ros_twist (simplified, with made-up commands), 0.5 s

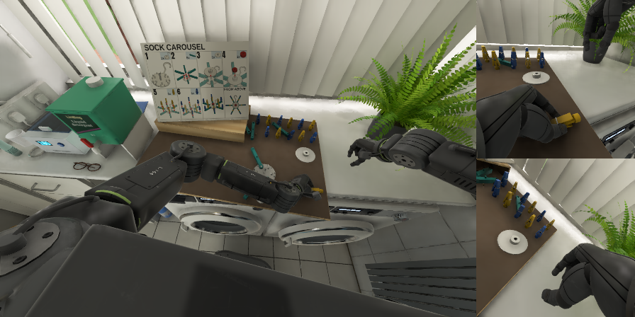R 522 -301 123, 0 0 -100, 100 9 0, 15, tips 12 20 104, 13 58 105, 5 37 63, -8 34 55, -18 33 50. L 428 -201 23, 4 -71 -70, -100 -6 0, 0, tips 13 -30 105, 13 -49 105, 5 -37 60, -9 -34 53, -18 -33 48. Base. Head 13 54. Camera 125 14 574, 57 13 -81, 22 -98 0

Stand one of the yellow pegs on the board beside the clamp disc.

right_twist: {linear: {x: 0.000, y: 0.000, z: 0.000}, angular: {x: 0.00, y: 0.00, z: 0.00}}
right_gripper: {position: 0.015}
right_thumb: {thumb_x: 0.000, thumb_y: 0.000, thumb_z: 0.000}
right_index: {index_x: 0.000, index_y: 0.000, index_z: 0.000}
right_middle: {middle_x: 0.000, middle_y: 0.000, middle_z: 0.000}
right_ring: {ring_x: 0.000, ring_y: 0.000, ring_z: 0.000}
right_little: {little_x: 0.000, little_y: 0.000, little_z: 0.000}
left_twist: {linear: {x: 0.005, y: 0.003, z: 0.072}, angular: {x: 0.09, y: -0.01, z: -0.08}}
left_gripper: {position: 0.000}
left_thumb: {thumb_x: 0.000, thumb_y: 0.000, thumb_z: 0.000}
left_index: {index_x: 0.000, index_y: -0.002, index_z: 0.001}
left_middle: {middle_x: 0.000, middle_y: 0.000, middle_z: -0.005}
left_ring: {ring_x: 0.000, ring_y: 0.000, ring_z: -0.003}
left_little: {little_x: -0.001, little_y: -0.002, little_z: -0.005}
cmd_vel: {linear: {x: 0.000, y: 0.000}, angular: {z: 0.000}}
head: {pan: 0.00, tilt: 0.00}
